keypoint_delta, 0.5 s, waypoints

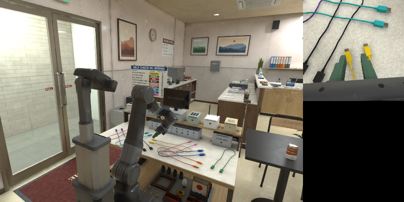R 42 592 1227, -50 79 35, 58 0 81, 29. Base. Camera 656, 0 24 97, 100 -2 0

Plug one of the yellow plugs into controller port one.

R498506502487494478473494487 B500500500
